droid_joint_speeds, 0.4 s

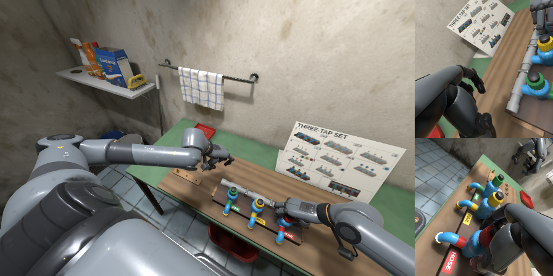R joints 29 75 -57 128 83 -42 -34, 417 -150 104, 2 0 -100, 13 99 0, 48, tips 17 14 124, 27 79 124, 6 79 124, -13 40 66. L joints 17 76 -42 137 43 -50 34, 461 166 182, 1 0 -100, -81 58 0, 22, tips 18 -20 108, 26 -73 109, 6 -44 75, -13 -40 66. Torso joints 743. Base. Camera 122 40 702, 63 35 -69, 48 -88 0

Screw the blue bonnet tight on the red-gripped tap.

[0.51, -0.55, -0.08, -0.64, 0.77, -1.32, -1.95, 0.50, 0.000, 0.000, 0.000, 0.000, 0.000, 0.000, 0.000, 0.000, 0.000, 0.000, 0.000, 0.000, 0.00, 0.00, 0.00, 0.00, 0.00, 0.01, 0.00, 0.77, 0.000, 0.000, 0.000, 0.000, 0.000, 0.000, 0.000, 0.000, 0.000, 0.000, 0.000, 0.000, 0.000, 0.000, 0.000, 0.000]
